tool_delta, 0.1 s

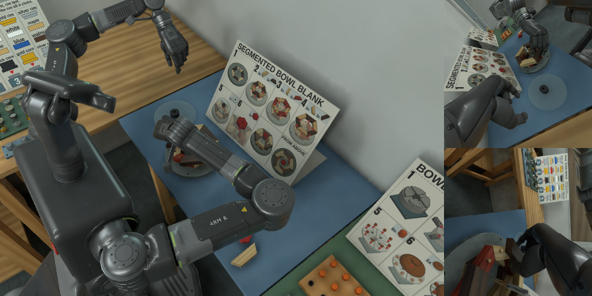R -162 861 708, 25 84 49, -91 3 41, 21, tips 15 22 124, 15 72 125, 6 44 74, -10 40 66, -21 39 59. L -175 768 957, -1 100 1, -59 -1 81, 22, tips 15 -21 124, 15 -73 125, 6 -44 74, -10 -40 66, -21 -39 59. Base. Camera 931, -1 79 61, 100 1 0

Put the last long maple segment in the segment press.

R494501491500500500499t500500500i500500500m500500500r500500500l500500500 L500500500500500500499t500499500i500501500m499500500r500500500l500500499 B500500500
